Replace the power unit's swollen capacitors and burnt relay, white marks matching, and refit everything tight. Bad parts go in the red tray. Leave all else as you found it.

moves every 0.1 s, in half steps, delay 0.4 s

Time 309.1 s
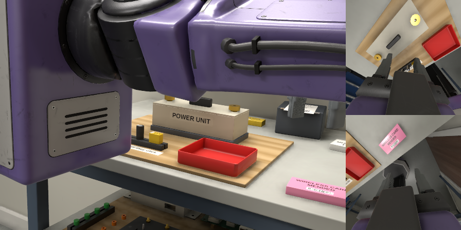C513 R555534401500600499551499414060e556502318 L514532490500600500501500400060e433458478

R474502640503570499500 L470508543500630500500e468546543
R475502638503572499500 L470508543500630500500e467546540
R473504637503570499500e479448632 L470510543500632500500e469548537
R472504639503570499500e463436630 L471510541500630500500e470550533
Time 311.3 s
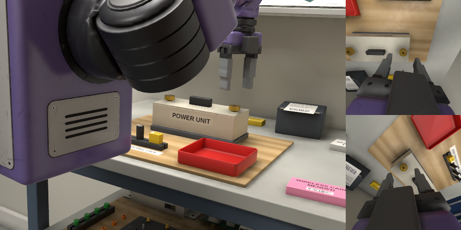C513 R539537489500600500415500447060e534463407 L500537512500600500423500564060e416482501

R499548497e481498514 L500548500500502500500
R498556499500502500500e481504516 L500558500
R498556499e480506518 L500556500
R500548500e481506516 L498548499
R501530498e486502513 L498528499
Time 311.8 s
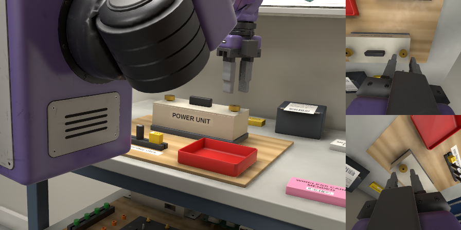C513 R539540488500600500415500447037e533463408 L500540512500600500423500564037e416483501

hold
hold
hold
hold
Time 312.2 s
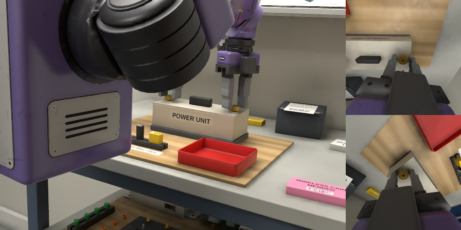C513 R539550488500600500415500448037e529464411 L499550512500600500424500565037e416488502

hold
L500500500
hold
R500500500
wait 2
R500500500500454500463e499500502 L500500500500454500463
R500500500500408500500 L500500500500408500500
R500500500500372500500 L500498500500372500500
R498500499500364500500 L500498500500364500500e506462487
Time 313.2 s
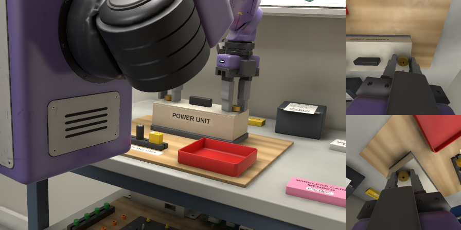C513 R539550488500600500415500448037e529464411 L499550512500600500424500565037e416488502

R498500499500362500500 L500498500500364500500
R498500499500364500500e542528488 L499500502500364500500
R498500499500364500500 L499500502500364500500
R498500499499364502500 L499500502500364500500e511464484
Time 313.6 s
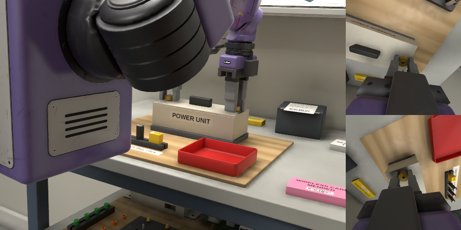C513 R539550488500600500452500412025e532465410 L500550512500600500402500518026e417483501

R498500499499362502500 L499500502500364500500
R498500499499362502500e535534492 L497500501500364500500
R498500499500364500500 L497500501502364501500
R498500499500364500500e530538492 L497500501502362501500e518464474
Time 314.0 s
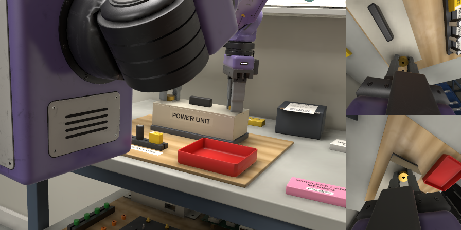C513 R539550488500600500532500405025e538470408 L500550512500600500420500440026e419476498

R498500499500364500500 L497500501499362502500
R498500499500364500500 L498500499499364502500
R498500499500364500500e522536496 L498500499499364502500e524466468
R498500499500364500500 L498500499500364500500
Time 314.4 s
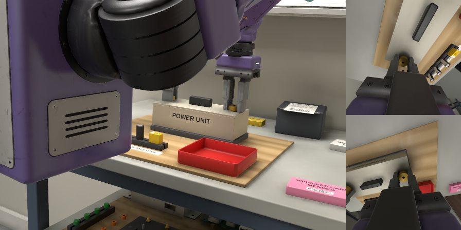C513 R539550488500600501592500460025e544475407 L500550512500600500490500401026e422469494

R498500499500364500500 L498500499500364500500
R498500499500362500500e516538499 L498500499500364500500e526472462
R500500500500362500500 L498500499500364500500
R500500500500364500500 L498500499500364500500
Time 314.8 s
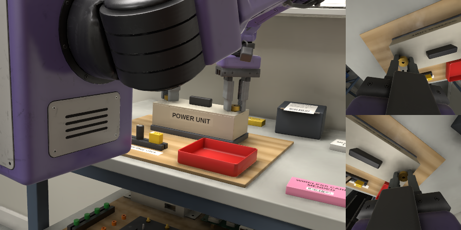C513 R539550488500600500591500540025e548481406 L500550512500600500567500426026e425464488

R500500500500364500500e510536500 L498500499500364500500e531478458
R500500500500364500500 L499500497500364500500
R500500500500362500500 L499500497500364500500
R500500500500364500500e507534500 L499500497500364500500e534488458
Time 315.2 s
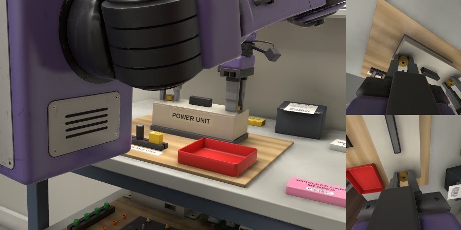C513 R539550488500600500541500591025e550486405 L500550512500600500599500488026e429460483

R500500500500364500500 L501500498500364500500
R500500500500372500500e504538501 L501500498500372500500
R500500500500408500500 L500500500500410500500
L500500500499454502500
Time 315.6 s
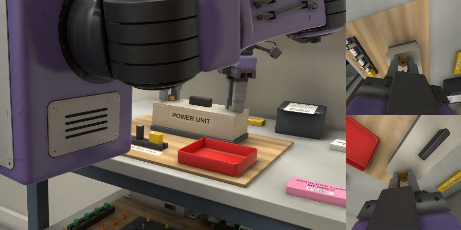C513 R539550488500600500461500592025e551491405 L500550512501600500576500565026e434456475

hold
hold
L500500500500500500500
hold
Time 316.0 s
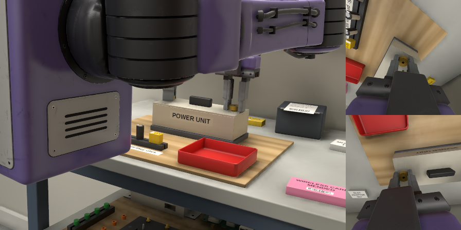C513 R539550488500600500409500540025e552497406 L499550512501600500511500599026e440455468

hold
R500500500500546500512 L500500500500546500510
R500500500500592500500 L500500500500592500500
R500500500500628500500e497470498 L500500500500628500500e468508543
R498500499500634500500 L500500500500636500500
R500500500500636500500 L500500500500636500500
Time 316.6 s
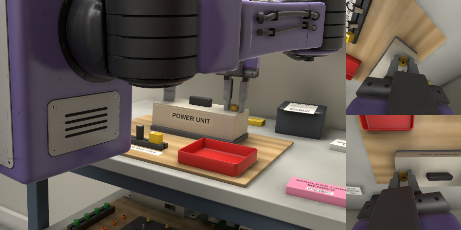C513 R539550488500600500406500535025e552498406 L499550512500600500504500600026e440455468

R500500500500636500500e493468500 L500500500500636500500e466516545
R500500500500636500500 L501500498500636500500
R500500500500636500500e492472502 L500500500500636500500
R500498500500636500500 L500500500500636500500
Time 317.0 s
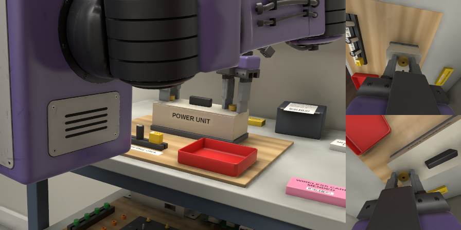C513 R539550488500600500454500589037e551491405 L500550512500600500571500571036e434456475

R500498500500636500500 L500500500500636500500e469530542
R498498499500636500500 L500500500500636500500
R498500499500636500500e483466503 L500500500500636500500
R500500500500638500500 L500500500500636500500
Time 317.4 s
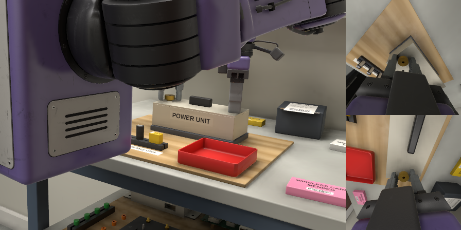C513 R539550488500600500534500594037e550486405 L500550512500600500600500496036e429460483

R500500500499636502500e481470506 L500500500500636500500e476536535
R503500499500636500500 L500500500500636500500
R500498500500636500500e477470506 L500500500500636500500e479540530
R500498500500636500500 L498500499500636500500
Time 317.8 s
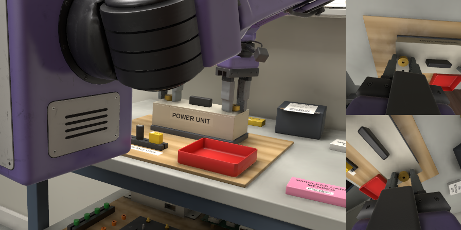C513 R539550488500600501588500548037e548481406 L500550512500600500572500431036e425464488

R498500499500636500500 L498500499502636501500e483540525
R501500498500636500500 L500500500502636501500
R500500500500636500500e470472508 L500500500500636500500
R500498500500636500500 L500500500500634500500
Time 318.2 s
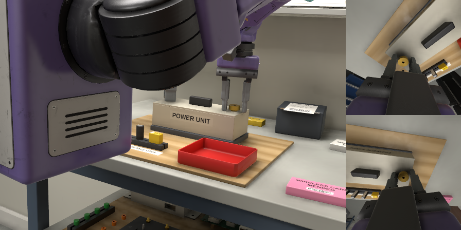C513 R539550488500600500591500458037e543474407 L500550512500600500487500401036e421472495

R500498500500636500500 L500500500500636500500e487540518
R500500500500636500500 L501500498500636500500
R500500500500636500500e463480511 L500500500500636500500
R500500500500636500500 L500500500500636500500
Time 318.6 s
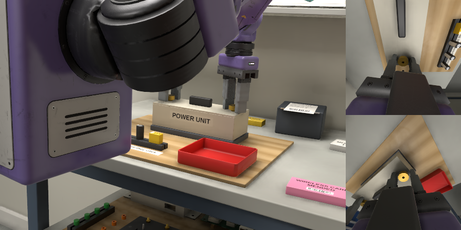C513 R539550488500600500541500409037e538469408 L500550512500600500425500434036e419477498

R500498500500630500500 L500500500500628500500e492540512
R500498500500590500500 L500500500500590500500
R500498500500546500500 L500500500500546500500
L500500500
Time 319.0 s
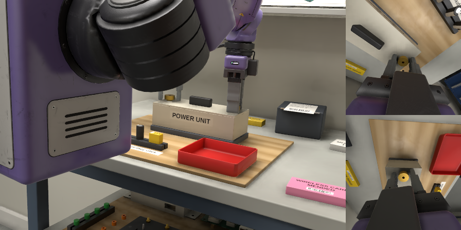C513 R539550488500600500451500413037e530464411 L500550512500600500402500520036e417485501

hold
hold
R498500499500454500485 L498500499500454500485
R498500499500408500500 L498500499500408500500
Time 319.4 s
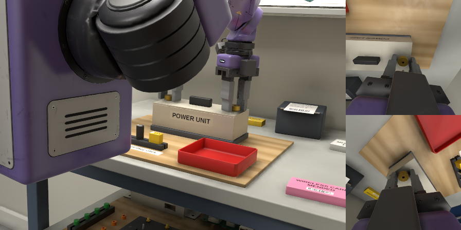C513 R539550488500600500415500447037e527463412 L499550512500600500424500564036e417489502

R500500500500372500500 L500500500500372500500e502464490
R500500500500364500500 L500500500500364500500
R500500500500364500495 L500500500500362500500
R500502500502364501500e541524487 L500500500500364500500e507462486
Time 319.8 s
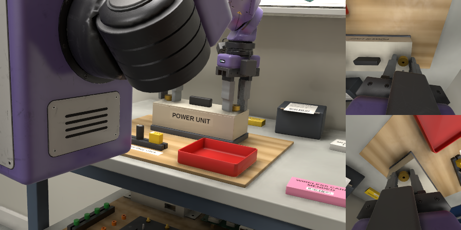C513 R539550488500600500422500437026e528463412 L500550512500600500417500555025e417487502

R500502500499364502500 L500500500500364500500
R498502499499364502500e542532488 L500500500500364500500e509466484
R500502500500364500500 L500500500500364500500
R498502499500364500500 L500500500500364500500
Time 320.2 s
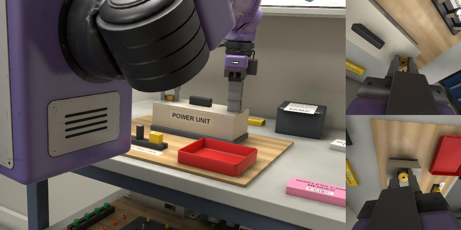C513 R539550488501600500492500400026e534466410 L500550512500600500403500477025e418480499

R498502499499364502500e533534491 L500500500500364500500e516464477
R498502499499362502500 L498500499500362500500
R498502499499362502500 L498500499500364500500
R498502499499364502500e526536494 L498500499499364502500e522466469
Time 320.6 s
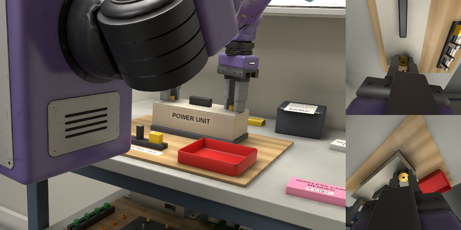C513 R539550488501600500568500427026e541471408 L500550512500600500451500413025e420473496

R500502500500364500500 L498500499499364502500
R500502500500364500500 L498500499499364502500e524470468
R500502500500364500500 L500500500500364500500
R498502499500364500500e517538500 L500500500500364500500
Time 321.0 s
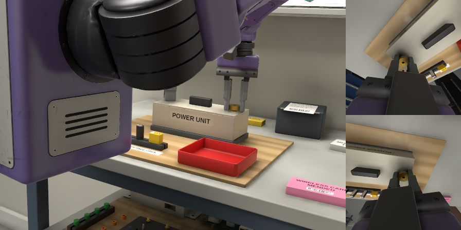C513 R539550488500600500600500491026e544476407 L500550512500600500521500402025e422468492

R498502499500364500500 L500500500500364500500
R498502499499362502500e514540497 L498500499500364500500e530476460
R498502499499362502500 L498500499500364500500
R498502499500362500500e510538502 L498500499499364502500
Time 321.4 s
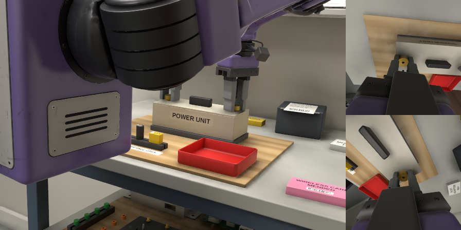C513 R539550488500600500575500567026e548482406 L500550512500600500586499449025e426462487

R498502499500364500500 L498500499499364502500
R498502499500364500500e507538500 L500500500501364503500e534488458
R498502499500364500500 L500500500501364503500
R498502499500370500500 L500500500502370501500
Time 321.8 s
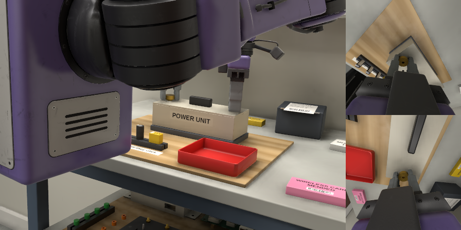C513 R539550488500600500501500600026e550488405 L500550512501600500596499529025e431458479

R500502500500408500500 L500500500500410500500
L500500500500454500500
hold
hold
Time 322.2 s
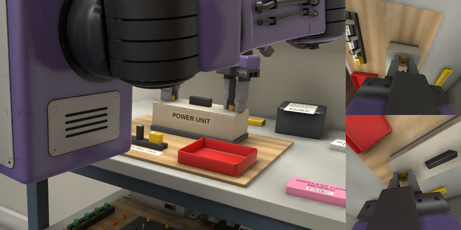C513 R539550488500600500421500561026e552495405 L500550512500600500534500594025e439455470

hold
R498502499500546500511e500498500 L500500500500546500512
R498502499500592500500 L500500500500592500500
R498500499500628500500 L500500500500628500500e466506542
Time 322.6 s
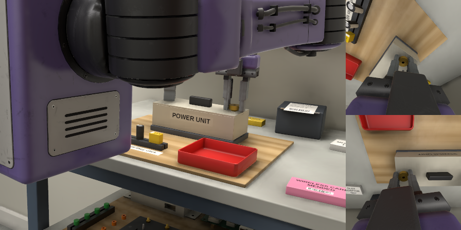C513 R539550488500600500406500535026e552496405 L500550512500600500504500600025e440455468

R499498502500634500500 L499500502500634500500
R500498500500636500500e493472503 L498500499500636500500
R500500500500636500500 L498500499500636500500
R501500498500636500500 L500500500500636500500e465520544
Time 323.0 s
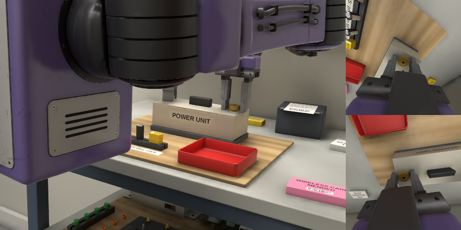C513 R539550488500600500422500563037e552494405 L500550512500600500536500593037e437455472

R500498500500636500500 L502498501500636500500
R500498500500636500500e488468504 L500500500500636500500
R499498502500638500500 L500498500500636500500
R500500500500638500500 L498500499500636500500e470530540
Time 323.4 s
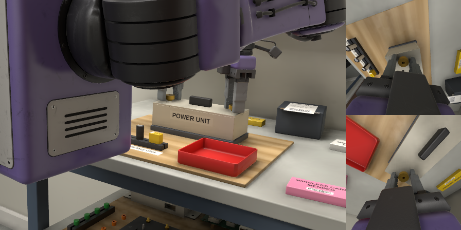C513 R539550488500600500483500599037e551490405 L499550512500600500589500546037e433457478

R500500500500636500500 L500500500500636500500
R498500499500636500500e481466504 L500500500500636500500
R500498500500636500500 L500500500500636500500
R500498500500636500500e481470504 L500500500500636500500e476540532
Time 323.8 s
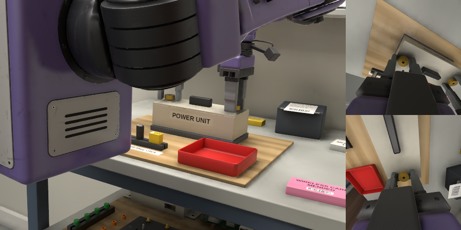C513 R539550488500600500569500572037e548482406 L500550512500600500590500456037e427462487

R501498498500636500500 L500500500500636500500
R500500500500636500500 L500500500500636500500
R500500500500636500500e471468507 L500500500500636500500e486538524
R500500500500636500500 L500500500500636500500
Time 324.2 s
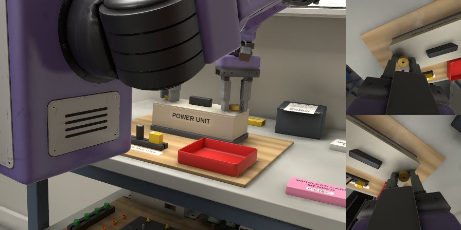C513 R539550488500600500600500498037e544476407 L500550512500600500529500404037e422468493

R500498500500636500500 L500500500500636500500e487544523
R500498500500636500500 L500500500500636500500
R500498500500636500500e465474508 L498500499500636500500
R498500499500636500500 L498498499500636500500
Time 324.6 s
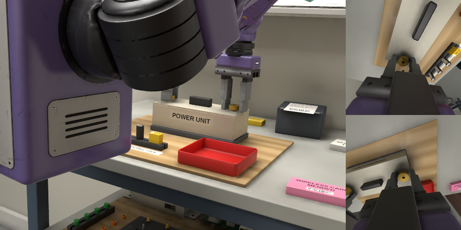C513 R539550488500600500574500432037e540471408 L500550512500600500458500409037e420473496

R499500497500636500500 L501500498500636500500e491538513
R500500500501636498500 L500500500500636500500
R500498500501628498500 L500500500500628500500
R500498500500590500500 L500500500501590498500
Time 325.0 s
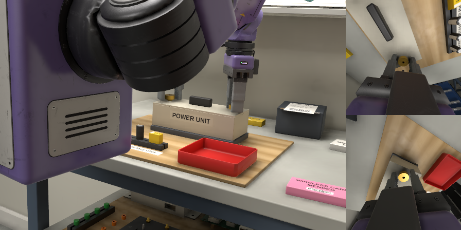C513 R539550488500600500490500401037e533466410 L499550512500600500402500479037e417482500

R500498500500546500500 L500500500501546498500
hold
hold
hold
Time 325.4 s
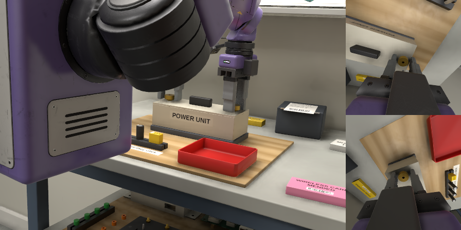C513 R539550488500600500427500431037e527463412 L500550512500600500413500548037e417487502

R498502499500454500484 L500498500500454500484e501494498
R498500499500408500500 L500498500500408500500
R500500500500372500500 L500498500500372500500
R501500498500364500500e544520486 L500500500500364500500e508464488
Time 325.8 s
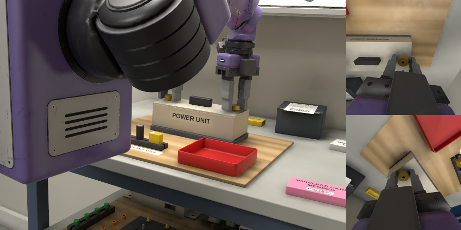C513 R539550488500600500415500448037e525462412 L500550512500600500424500565037e416488502

R500500500500362500500 L500500500500364500500
R500502500499364502500 L500500500500364500500e509466487
R500502500499364502500 L500500500500364500500
R500502500499364502500e541532490 L500500500500362500500
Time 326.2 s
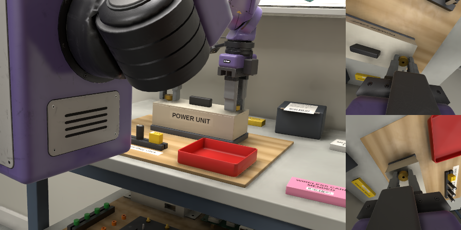C513 R539550488501600500453500412027e530464411 L500550512500600500402500518027e417483501

R500502500500364500500 L500500500500364500500
R500502500500364500500 L500500500500364500500e515464479
R500502500500364500500 L500500500500364500500
R500502500500362500500e532536493 L500500500500362500500e516466477
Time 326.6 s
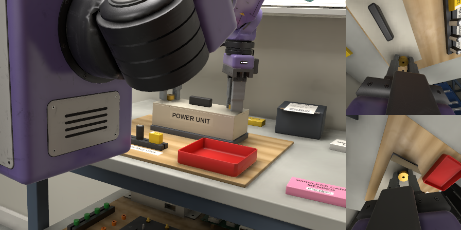C513 R539550488500600500533500406027e537468409 L500550512500600500420500440027e419477498

R500502500499362502500 L498500499500362500500
R500502500499364502500 L498500499500364500500
R500502500500364500500e522536496 L498500499500364500500e522466469
R500502500500364500500 L498500499500364500500
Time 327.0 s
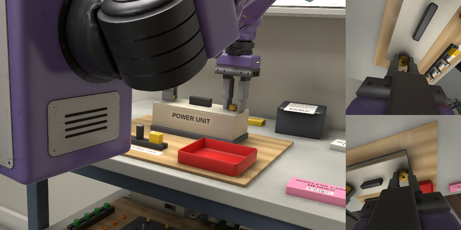C513 R539550488500600500592500460027e543473407 L500550512500600500490500400027e421470494

R500502500500364500500e522540496 L498500499500364500500
R500502500500364500500 L498500499500364500500
R500502500500364500500 L498500499500364500500e529474462
R498502499500364500500 L500500500500364500500
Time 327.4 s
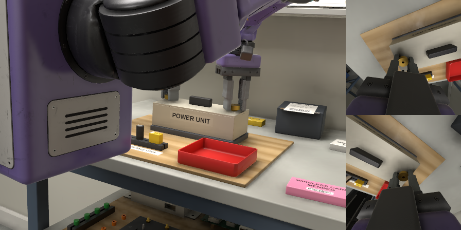C513 R539550488500600500595500531027e546478406 L500550512500600500559500419027e424465490

R498502499500364500500e513538499 L500500500500364500500
R498502499500362500500 L500500500500364500500
R498502499499362502500 L500500500500364500500
R498502499499362502500e507536500 L500500500500364500500e531486458
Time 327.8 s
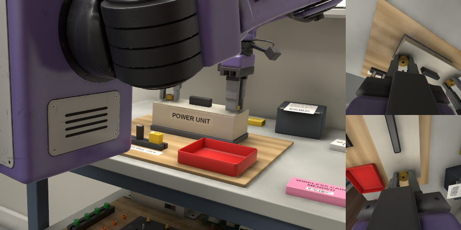C513 R539550488500600500542500591027e549484406 L500550512500600500599500488027e429460483

R498502499500364500500 L500500500500364500500
R498502499500372500500 L500500500500372500500
R498502499500410500500e504522498 L500500500500410500500
R498502499500452500500 L500500500500454500500
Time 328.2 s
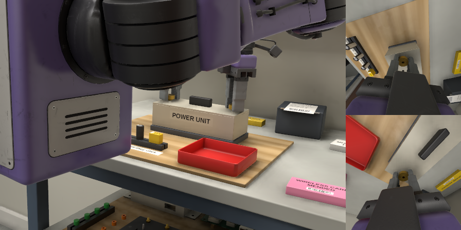C513 R539550488500600500452500588027e551491405 L500550512500600500569500573027e436456474

hold
hold
hold
R498502499500546500510 L500500500500546500510
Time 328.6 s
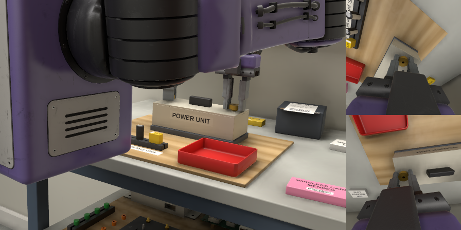C513 R539550488500600500409500541027e552495405 L500550512501600500510500599027e439455469

R498502499500594500500e497480501 L500500500500592500500e476504532
R498502499500628500500 L500500500500628500500
R500500500500636500500e494472501 L500500500500636500500
R500498500500636500500 L500500500500636500500
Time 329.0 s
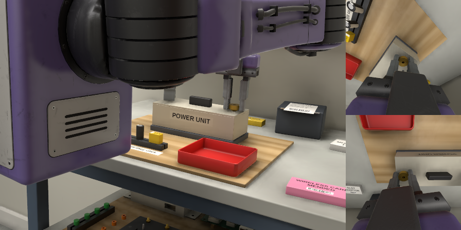C513 R539550488500600500406500534027e552496405 L500550512501600500504500600027e440455468

R500500500499638502500 L500500500500636500500e466516545
R500500500499638502500 L498500499500636500500
R500500500500636500500e489468502 L500500500500636500500e466524545
R500498500500636500500 L498500499500636500500
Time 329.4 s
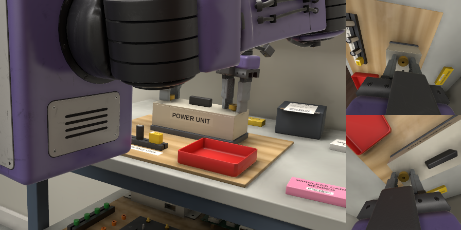C513 R539550488500600500454500589037e551490405 L500550512500600500571500571037e434456476

R500498500500636500500 L500498500500636500500
R500498500500636500500e483468503 L500498500500636500500e471530538
R500500500500636500500 L500500500500636500500
R498500499500636500500 L499500502500636500500
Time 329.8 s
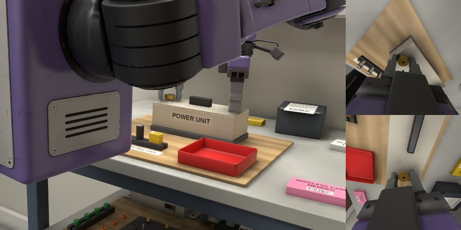C513 R539550488500600500534500594037e549484406 L500550512500600500600500496037e428460484

R500500500500636500500e479468505 L500500500500636500500e477536533
R500498500500636500500 L500500500500636500500
R500498500500636500500 L500500500500636500500
R500500500500636500500e473468508 L500500500500636500500e482540526
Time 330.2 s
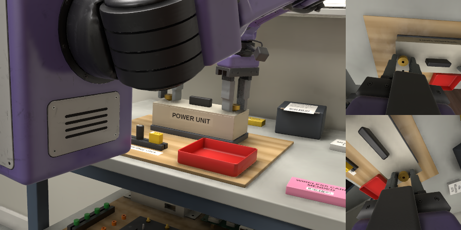C513 R539550488500600500588500548037e547480406 L500550512500600500572500431037e425464489

R500500500500636500500 L500500500500636500500
R500500500500636500500 L500500500500634500500
R500498500500636500500e467472509 L500500500500636500500e486538517
R501500498500636500500 L501500498500636500500
